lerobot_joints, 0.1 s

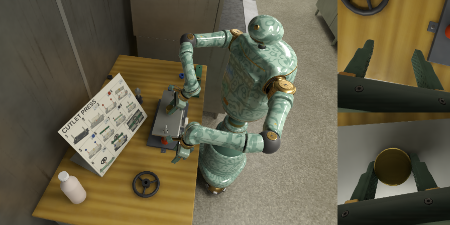R joints 102 3 -113 90 -139 91 83, 516 3 1082, 51 -15 -85, -28 -96 0, 47. L joints 91 52 -89 82 -117 82 -18, 586 319 1119, 32 -14 -94, -42 -91 -1, 58. Torso joints 443. Base. Camera 794 820 2051, -21 -62 -76, -96 28 3
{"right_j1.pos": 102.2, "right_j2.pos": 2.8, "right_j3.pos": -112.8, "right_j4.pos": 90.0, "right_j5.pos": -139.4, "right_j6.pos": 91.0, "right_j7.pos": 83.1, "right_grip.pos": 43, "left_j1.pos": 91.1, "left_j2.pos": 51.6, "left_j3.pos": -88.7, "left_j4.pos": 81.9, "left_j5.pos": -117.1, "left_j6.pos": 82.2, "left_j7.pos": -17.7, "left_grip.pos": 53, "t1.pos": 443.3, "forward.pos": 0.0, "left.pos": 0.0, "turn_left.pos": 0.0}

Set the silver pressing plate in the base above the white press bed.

{"right_j1.pos": 98.7, "right_j2.pos": 1.9, "right_j3.pos": -114.6, "right_j4.pos": 88.7, "right_j5.pos": -142.2, "right_j6.pos": 89.4, "right_j7.pos": 85.3, "right_grip.pos": 34, "left_j1.pos": 91.1, "left_j2.pos": 51.7, "left_j3.pos": -88.7, "left_j4.pos": 82.1, "left_j5.pos": -117.2, "left_j6.pos": 82.2, "left_j7.pos": -17.6, "left_grip.pos": 53, "t1.pos": 443.6, "forward.pos": 0.0, "left.pos": 0.0, "turn_left.pos": 0.0}
